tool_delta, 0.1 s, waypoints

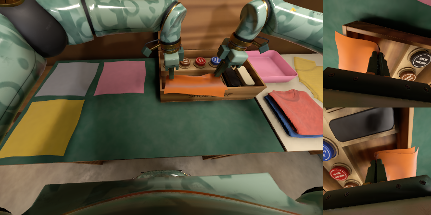R 246 337 368, -10 99 -1, 4 -1 -100, 2. L 43 339 357, 10 99 -1, -3 1 100, 4. Base. Head -3 60. Camera 1198, 0 87 50, 100 0 0

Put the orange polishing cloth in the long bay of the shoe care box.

R501484514501500499498 L502516513499500499501 B500500500 E500500
